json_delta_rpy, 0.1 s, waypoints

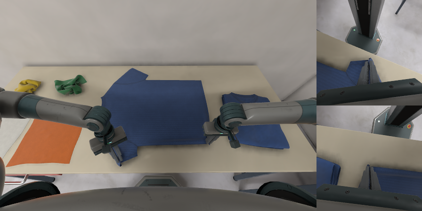R 362 -259 838, 0 0 -100, 0 100 0, 4. L 271 183 853, -28 -8 -96, -52 85 8, 5. Base. Head 0 55. Camera 127 0 1491, 57 0 -82, 0 -100 0

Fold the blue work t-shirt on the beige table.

{"right": {"position": {"x": -5.4, "y": 0.3, "z": -5.2}, "grip": 0.00}, "left": {"position": {"x": -11.4, "y": 0.5, "z": -10.1}, "rotation": {"roll": 0.2, "pitch": -0.6, "yaw": 0.0}, "grip": 0.05}, "base": {"forward": -0.5, "left": -0.3, "turn_left": 0.0}, "head": {"pan": -0.4, "tilt": -0.2}}
